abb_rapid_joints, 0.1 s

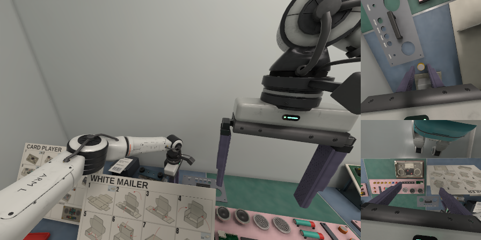R joints 129 24 -94 98 -53 97 -104, 367 -63 1179, 0 0 -100, 0 100 0, 128. L joints 87 22 -108 58 -82 72 -56, 589 192 833, 0 0 -100, -100 1 0, 42. Torso joints 382. Base. Camera 159 28 1388, 88 28 -38, 30 -95 0
T_ROB_R: MoveAbsJ [129.1,23.6,-93.6,97.9,-52.8,96.8,-104.4], vmax, fine, tool0;
T_ROB_R: g_MoveTo 128.0;
T_ROB_L: MoveAbsJ [86.6,22.0,-108.2,57.9,-82.2,71.8,-55.7], vmax, fine, tool0;
T_ROB_L: g_MoveTo 41.6;
Set_torso [381.7];
Set_base [0.0,0.0,0.0];

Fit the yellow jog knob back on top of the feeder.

T_ROB_L: MoveAbsJ [84.9,21.4,-108.4,56.5,-82.7,70.5,-56.1], vmax, fine, tool0;
Set_base [-0.2,0.0,0.0];
